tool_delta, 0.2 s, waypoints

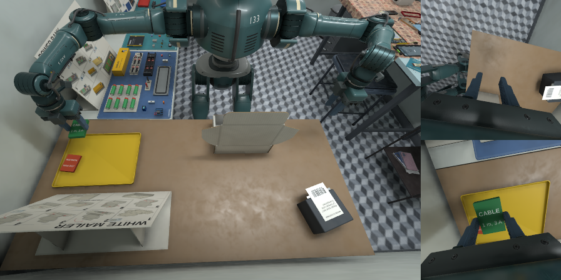R -477 593 401, -1 100 1, 99 1 12, 53. L 479 525 469, -2 100 0, 3 0 -100, 38. Base. Camera 726, 3 86 51, 100 -4 0

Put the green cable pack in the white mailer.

R502627492499500449496 L499500501500500500500 B500500500
